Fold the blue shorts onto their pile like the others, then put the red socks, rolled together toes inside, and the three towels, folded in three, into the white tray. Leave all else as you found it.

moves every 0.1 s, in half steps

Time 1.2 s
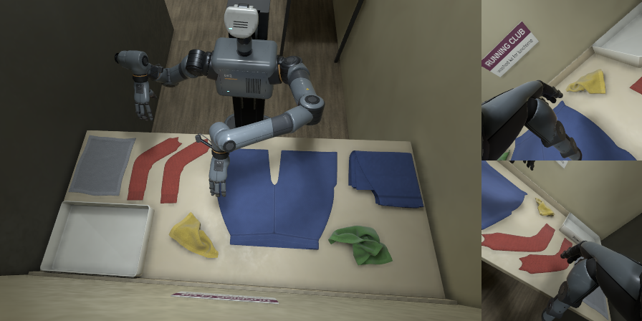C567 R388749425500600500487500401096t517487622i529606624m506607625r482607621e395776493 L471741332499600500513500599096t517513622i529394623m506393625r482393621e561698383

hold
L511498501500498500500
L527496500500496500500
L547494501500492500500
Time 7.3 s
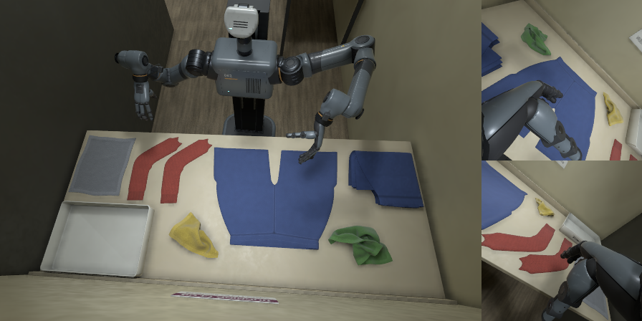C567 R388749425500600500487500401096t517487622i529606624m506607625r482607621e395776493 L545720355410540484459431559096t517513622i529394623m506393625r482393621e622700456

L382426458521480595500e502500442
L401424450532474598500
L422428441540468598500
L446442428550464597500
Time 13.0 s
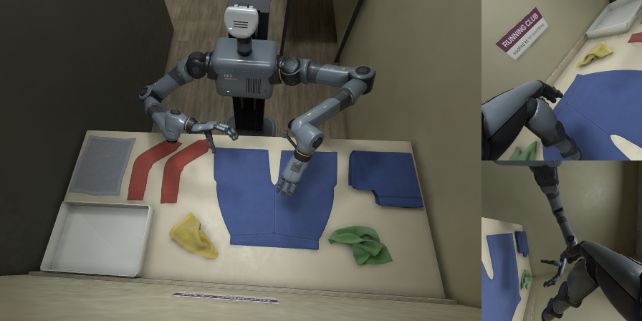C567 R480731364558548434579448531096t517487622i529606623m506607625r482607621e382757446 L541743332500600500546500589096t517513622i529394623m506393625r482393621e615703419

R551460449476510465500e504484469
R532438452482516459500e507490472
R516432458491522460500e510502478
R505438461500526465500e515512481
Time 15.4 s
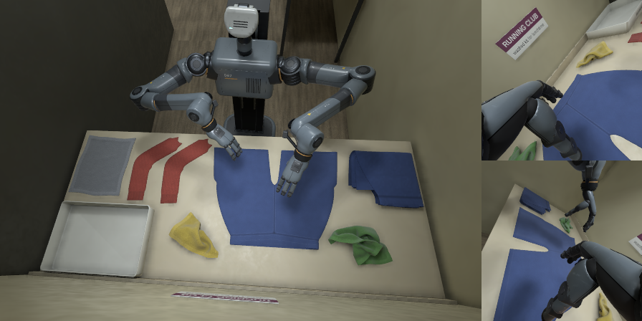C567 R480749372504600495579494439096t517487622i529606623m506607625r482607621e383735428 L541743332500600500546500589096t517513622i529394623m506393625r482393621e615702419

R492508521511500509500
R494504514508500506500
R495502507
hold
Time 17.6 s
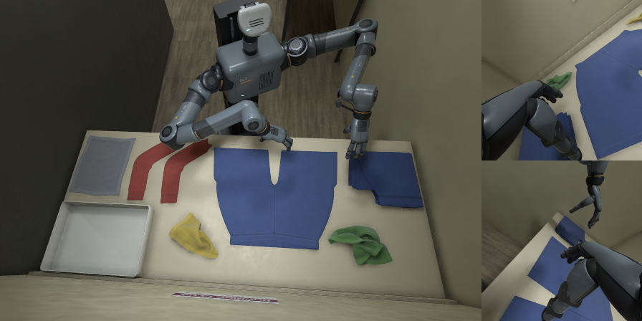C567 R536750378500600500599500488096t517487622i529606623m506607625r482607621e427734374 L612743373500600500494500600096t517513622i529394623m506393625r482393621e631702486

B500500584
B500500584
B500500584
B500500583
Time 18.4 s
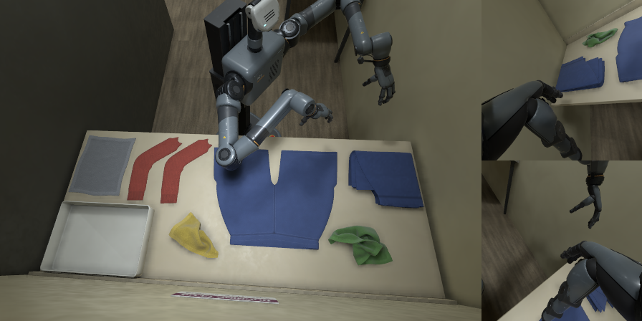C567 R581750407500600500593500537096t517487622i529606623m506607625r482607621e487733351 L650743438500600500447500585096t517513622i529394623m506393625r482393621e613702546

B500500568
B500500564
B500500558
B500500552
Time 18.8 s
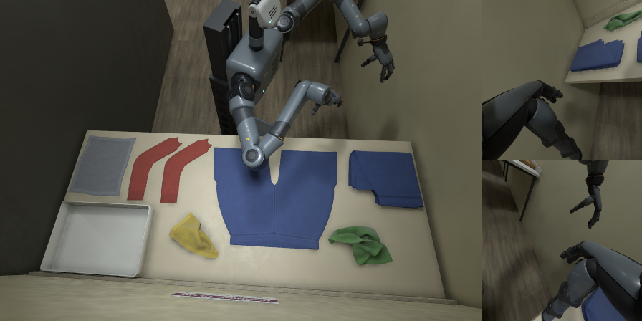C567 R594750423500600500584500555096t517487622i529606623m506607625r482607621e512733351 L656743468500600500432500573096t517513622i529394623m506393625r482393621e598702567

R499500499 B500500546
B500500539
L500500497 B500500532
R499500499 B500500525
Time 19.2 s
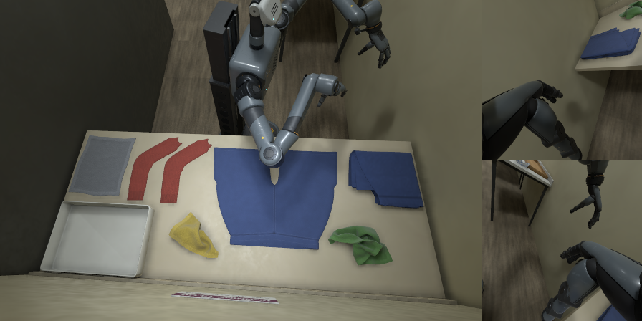C567 R600750435500600500576500565096t517487622i529606623m506607625r482607621e528733353 L656743487500600500423500564096t517513622i529394623m506393625r482393621e586702578

B500500518
L500498497 B500500510
R499500499 B502500504
L499500499 B511500500
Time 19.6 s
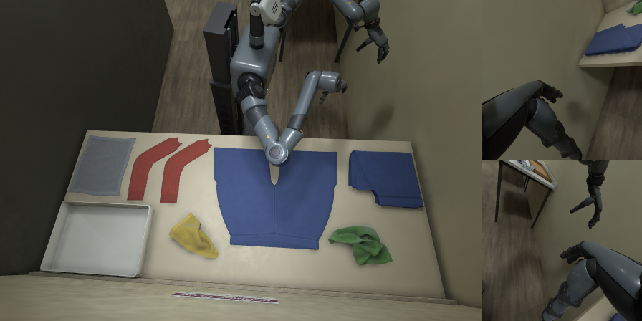C567 R602750439500600500574500567096t517487622i529606623m506607625r482607621e533733354 L656743492500600500421500561096t517513622i529394623m506393625r482393621e583702580

B526500499
B541500499
B551500499
B554500499
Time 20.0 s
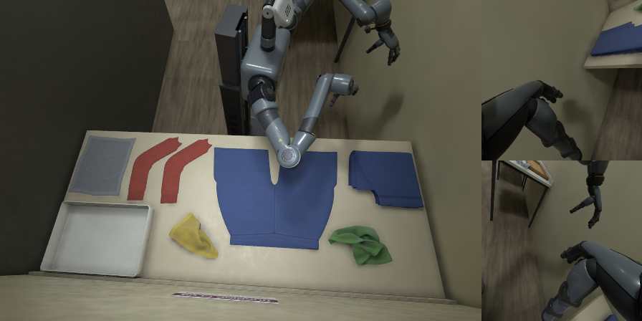C567 R617750434500600500574500567096t517487622i529606623m506607625r482607621e548733349 L671743487500600500421500561096t517513622i529394623m506393625r482393621e598702576

B551500499
B543500499
B530500499
B514500499
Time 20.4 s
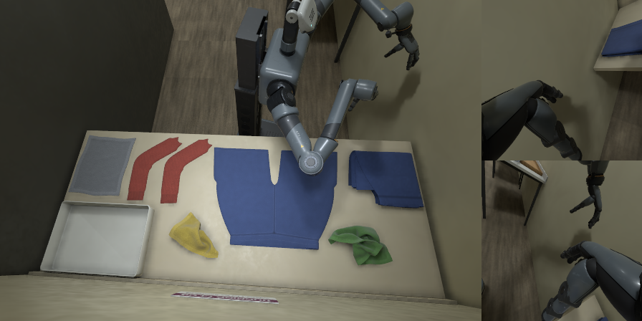C567 R636751427499600500574500567096t517487622i529606623m506607625r482607621e565733343 L690744481499600500421499561096t517513622i529394623m506393625r482393621e617702570

B503500497
B499500492
B499500485
B500500477
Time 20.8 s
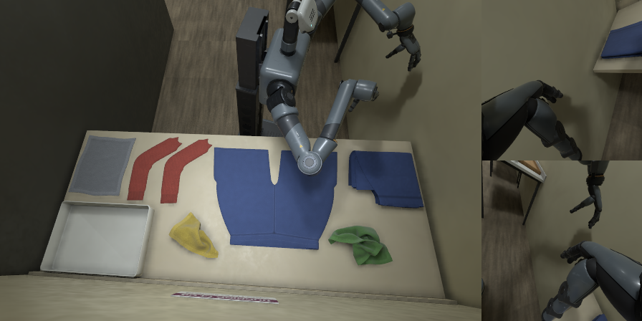C567 R634750426500600500575500566096t517487622i529606623m506607625r482607621e563733343 L689743479500600500422500563096t517513622i529394623m506393625r482393621e619702568

R504502496 L503502494 B500500469
B500500463
B500500457
L499498499 B500500452
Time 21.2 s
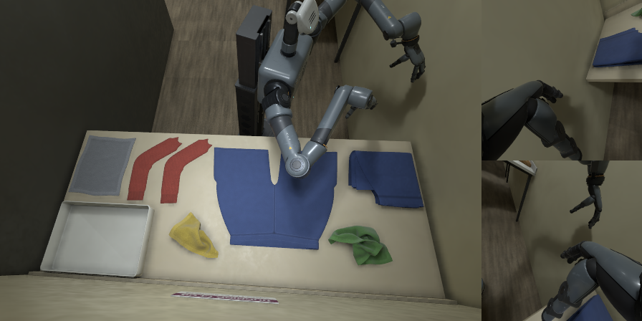C567 R629750415500600500582500557096t517487622i529606623m506607625r482607621e549733340 L689743461500600500430500571096t517513622i529394623m506393625r482393621e630702558

R499500499 B500500447
B500500441
B500500436
R499500499 B500500431
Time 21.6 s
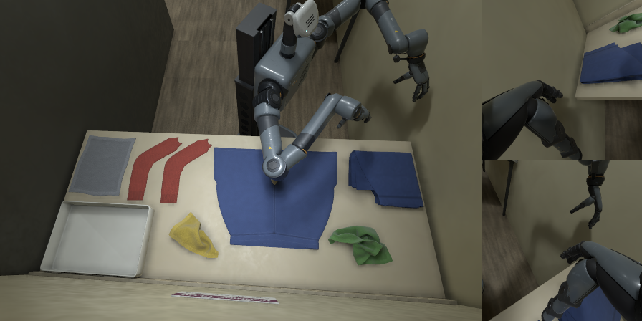C567 R620750401500600500590500544096t517487622i529606623m506607625r482607621e526733340 L687743438500600500441500581096t517513622i529394623m506393625r482393621e644703540

B500500428
L499500499 B500500424
B500500421
B500500418
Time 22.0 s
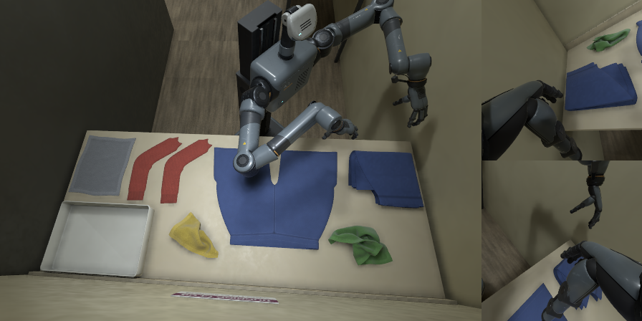C567 R600750382500600500598500520096t517487622i529606623m506607625r482607621e497733346 L674743401500600500463500593096t517513622i529394623m506393625r482393621e657703514

B500500417
B500500416
B500500415
B500500415
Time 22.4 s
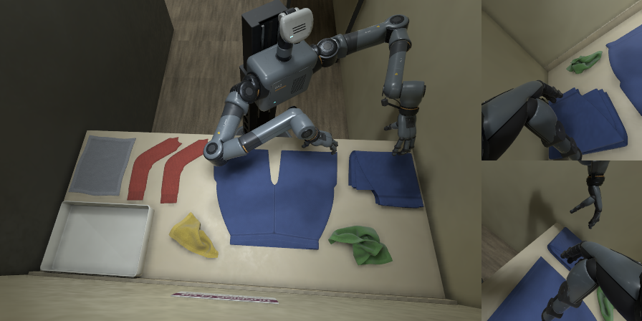C567 R576750369500600500600500495096t517487622i529606623m506607625r482607621e467733359 L652743369500600500488500599096t517513622i529394623m506393625r482393621e664703482

B500500415
B500500416
B500500418
B500500422
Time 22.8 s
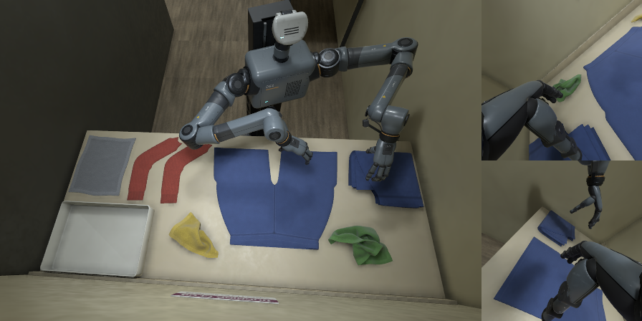C567 R553751363500600500596500473096t517487622i529606623m506607625r482607621e442733380 L627743345500600500510500600096t517513622i529394623m506393625r482393621e663703450

B500500424
B500500428
B500500431
B500500436
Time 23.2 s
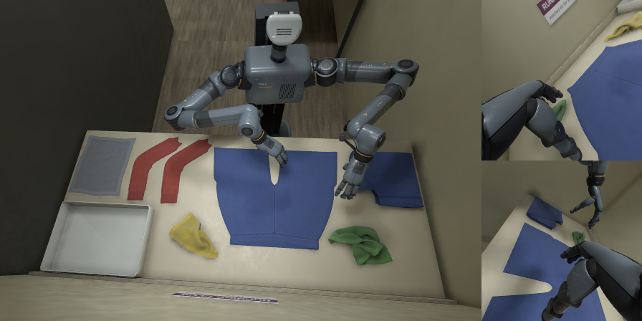C567 R528750362500600500588500452096t517487622i529606623m506607625r482607621e425733403 L597743328500600500532500595096t517513622i529394623m506393625r482393621e656703422

B500500441
L501500501 B500500447
B500500453
L503500500 B500500459
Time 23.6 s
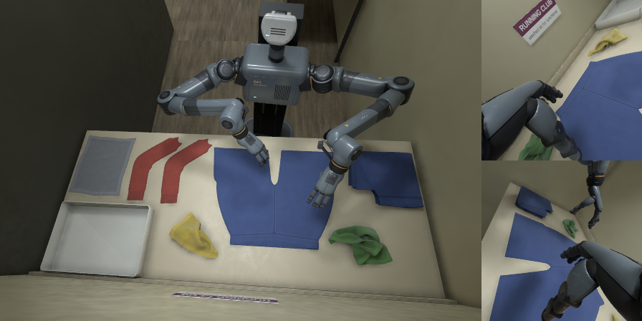C567 R508750365500600500577500436096t517487622i529606623m506607625r482607621e415733423 L568743319500600500550500587096t517513622i529394623m506393625r482393621e646703403

B500500465
R503500500 B500500471
L501498501 B500500478
B500500485
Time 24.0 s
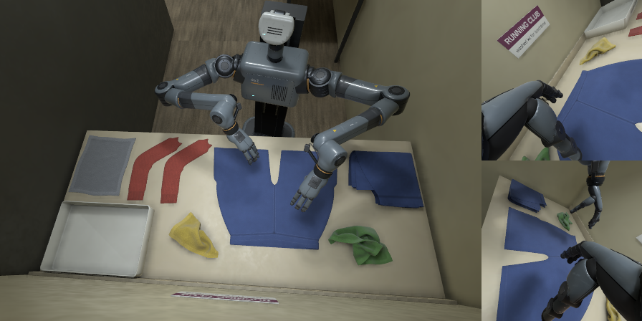C567 R499751368500600500571500429096t517487622i529606623m506607625r482607621e411734434 L555743317500600500557500582096t517513622i529394623m506393625r482393621e640703393

L504500502 B500500492
hold
hold
hold
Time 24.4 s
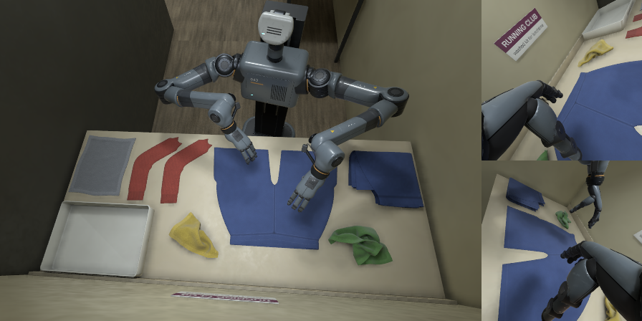C567 R497750369500600500570500428096t517487622i529606623m506607625r482607621e411734436 L553743317500600500559500581096t517513622i529394623m506393625r482393621e639703392

hold
R515500502500498500500r500499500 L502500493t500499500r500501500
R535500503500496500500t500502501i500498501m500498500r500498500 L506500486500502500500t500498501i500502501m500502500r500502500
R554500503500494500500t500505501i500497501 L511502477500504500500t500495501i500503501
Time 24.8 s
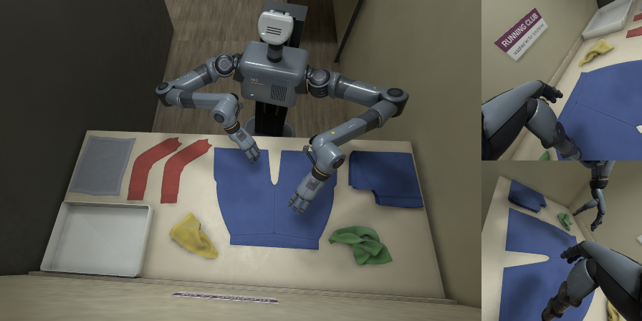C567 R502751369500600500571500430096t517488622i529605624m506606625r482605621e412734432 L554743315500600500559500581096t517511622i529395624m506394625r482395621e639703392

R568500504500492500500t500502501i500498501m500498500r500498500 L513502470500504500500t500498501m500503500r500503500
R575502505500490500500t500502501i500498501m500497500r500498500 L513502470500504500500
R575502505500490500500t500502501i500497501r500498500 L513504470500504500500t500499500i500502500m500504500r500503500
R573502507499490499500t500504501i500498500m500499500r500498500 L513504470500504500500m500503500
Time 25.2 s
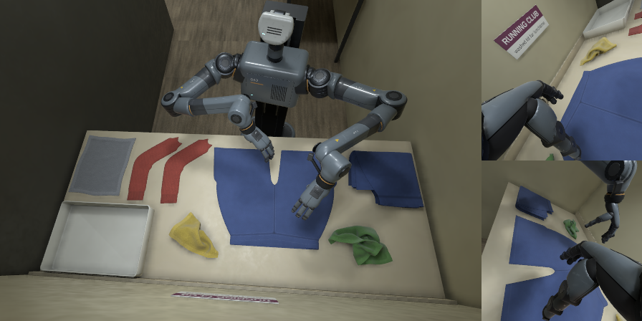C567 R517751370500600500575501434095t517491623i529602625m506603625r482603621e420735419 L556744309500600501561499579095t517509623i529398625m506397625r482397621e637704389

R573502507499488499500t500510502i500495501m500498500r500496500 L512506468499506501500t500497501i500503500r500502500
R573504507500488500500t500501500i500499500m500499500r500497500 L512508468499506501500t500495501r500502500
R575504505500490500500t500508501i500495501m500495500r500496500 L513510470500504500500t500496500i500503500m500503500r500503500
R575506505499490499500t500498499i500500499m500498500r500498500 L514512471499504499500t500497501i500502501m500501500r500503500
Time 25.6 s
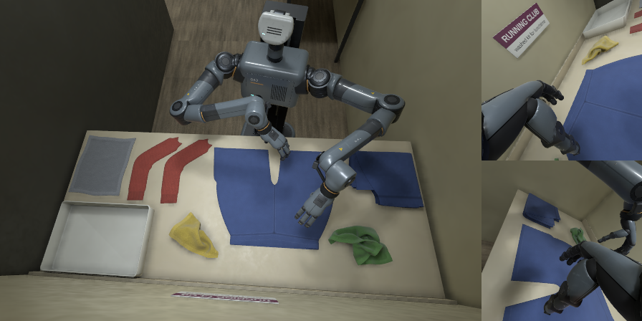C567 R535752371499600500581501442083t517499625i528597626m506600624r483599621e431734408 L559746301500600500565500576086t517504624i528402625m506400624r483401621e635705387

R573506507500488497500t500501500i500499500r500497500 L513512470499506499500t500490501i500506501m500504500r500504500
R573506507500488497500t500512501i500494501m500496501 L513514470500506500500t499498500i500503500m500504500
R573508507499488499500t500502499i500497500m500495500r500496500 L511516471500506500500t500493500i500504500m500503500r500504500
R573510507500488500500 L514518471500506500500t500505498i500499499m500502500r500502500
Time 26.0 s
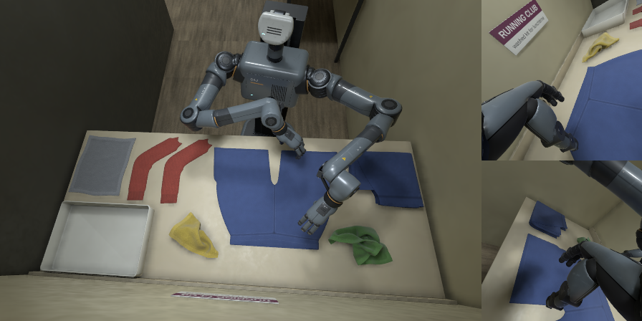C567 R551754372500600500586500450074t517504625i528593626m506596625r483595621e443734399 L562749294500600500568499573076t517498625i528406625m506404624r483405621e633707383

R573510507500486500500t500497499i500500499m500496500r500495500 L513518472t500500499i500503500m500505500r500504500
R573512507499486499500i500498499m500496500 L516520472499504501500t500501500i500501500m500501500
R575514508499486499500t500503500i500497500m500495500r500496500 L514524471499506501500t500487501i499507501m500504500r500505500
R572516508499486499500t500503500i500496500m500496500r500497500 L514526471500508500500t500496500i500504500m500504500
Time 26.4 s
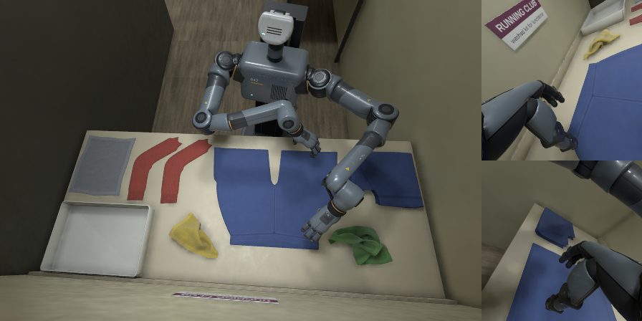C567 R566756373499600500591501458073t517502624i528592625m506591625r483591621e457733394 L565753289500600500571500571073t517497624i528409625m506407624r483409621e631710380

R572516508499484499500t500507500i500496500m500498500r500496500 L511528474500508500500m500505500r500505500
R570520507500484500500t500501500i500499500m500498500r500498500 L513530475499506499500t500501499i500501499m500505500
R570522509501484499500t500503500i500496500m500495500r500495500 L513534475499506499500t500498499i500503499m500505500r500505500e486508488
R569524511500484497500t500503500i500496500 L514536477500508500500t500497500i500504500m500505500
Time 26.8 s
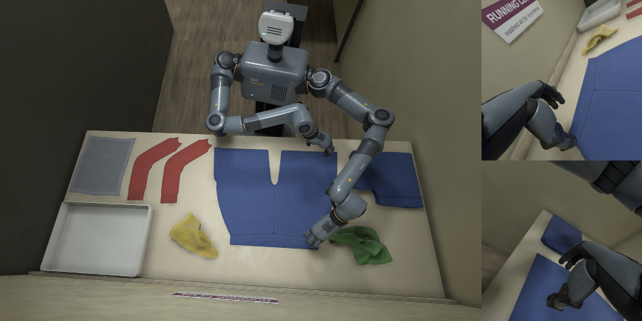C567 R584762375499600501596501471063t517507624i527587625m506587625r484586621e471733391 L568761282500600500575500566062t517493623i527414624m506414624r484415621e627713377

R569526511499482499500m500495500r500495500 L512538478500508500500t500495500i499505500m500505500r500505500
R567530509499482499500t500503500i500496500m500495500r500495500 L512544478500508500500t500495500i499506500m500505500r500504500
R563536510499482499500t500503500i500495500m500495500r500496500e556498503 L512548481499508501500m500505500r500504500
R555546510499486499500t500503500i500495500m500496500r500497500e542484502 L511552485i500501500m500501500
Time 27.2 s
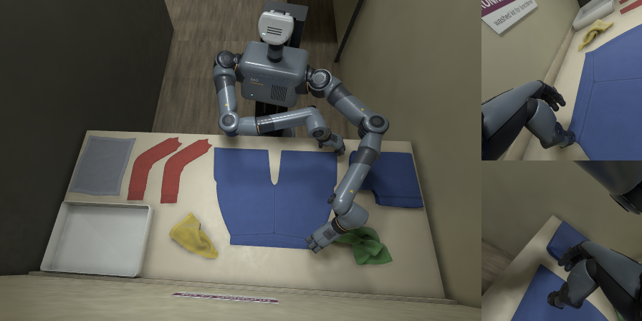C567 R598769376499600500599501484054t517511624i527582625m506581625r484580621e484734391 L570771278499600500579500561052t517488623i527420625m506420625r484420621e624718374

R543556509501492499500t499504500i500496500m500497500r500498500e531476502 L509554489t500491500i500505500m500503500r500502500
R532564506501496499500e528476501 L506556492t500499500i500502500m500502500
R524566505499496499500t500507499i500496499m500497499r500499500e525474501 L503556494t500497500i500502500r500501500
R517556504t501514498i499491499m500495499e523478501 L502546496t500501500r500501500
